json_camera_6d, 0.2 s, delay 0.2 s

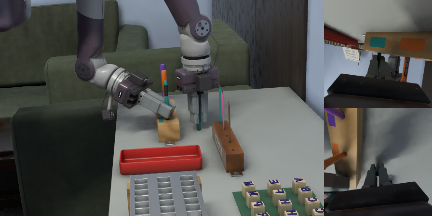R 89 23 1320, 6 95 31, 91 -17 36, 12. L 14 4 1276, 85 48 -24, 41 -30 86, 9. Base. Camera 466, -6 -95 -31
{"right": {"position": [0.089, 0.023, 1.320], "rotation": [-0.400, -0.261, 0.878, 0.915, -0.174, 0.365], "gripper": 0.012}, "left": {"position": [0.014, 0.004, 1.276], "rotation": [-0.338, 0.827, 0.450, 0.411, -0.301, 0.861], "gripper": 0.009}, "base": [0.000, 0.000, 0.000]}

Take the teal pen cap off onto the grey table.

{"right": {"position": [0.089, 0.023, 1.320], "rotation": [-0.400, -0.262, 0.878, 0.915, -0.173, 0.365], "gripper": 0.027}, "left": {"position": [0.013, 0.004, 1.275], "rotation": [-0.337, 0.827, 0.450, 0.411, -0.301, 0.861], "gripper": 0.000}, "base": [0.000, 0.000, 0.000]}
